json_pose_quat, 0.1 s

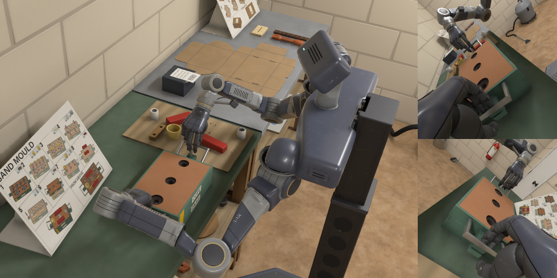R 452 -42 951, 2 18 -98, -2 98 18, 23, tips 15 28 123, 24 66 126, 6 66 126, -10 40 64, -21 39 59. L 440 351 956, 3 -16 -99, 1 99 -16, 22, tips 14 -28 124, 21 -66 126, 4 -64 125, -13 -66 122, -28 -67 109. Base. Camera -123 1276 2109, 29 -73 -61, -91 -42 7
{"right": {"position": [0.452, -0.042, 0.951], "rotation": [0.012, -0.009, 0.996, 0.090], "gripper": 0.023, "thumb": [0.015, 0.028, 0.123], "index": [0.024, 0.066, 0.126], "middle": [0.006, 0.066, 0.126], "ring": [-0.010, 0.040, 0.064], "little": [-0.021, 0.039, 0.059]}, "left": {"position": [0.440, 0.351, 0.956], "rotation": [0.017, 0.005, 0.997, -0.081], "gripper": 0.022, "thumb": [0.014, -0.028, 0.124], "index": [0.021, -0.066, 0.126], "middle": [0.004, -0.064, 0.125], "ring": [-0.013, -0.066, 0.122], "little": [-0.028, -0.067, 0.109]}, "base": [0.000, 0.000, 0.000]}

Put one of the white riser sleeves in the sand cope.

{"right": {"position": [0.451, -0.044, 0.972], "rotation": [0.012, -0.007, 0.996, 0.090], "gripper": 0.050, "thumb": [0.015, 0.014, 0.125], "index": [0.024, 0.080, 0.126], "middle": [0.006, 0.079, 0.126], "ring": [-0.010, 0.039, 0.065]}, "left": {"position": [0.440, 0.351, 0.969], "rotation": [0.017, 0.000, 0.996, -0.082], "gripper": 0.025, "thumb": [0.015, -0.025, 0.125], "index": [0.021, -0.069, 0.126], "middle": [0.004, -0.069, 0.125], "ring": [-0.013, -0.070, 0.122], "little": [-0.028, -0.072, 0.109]}}
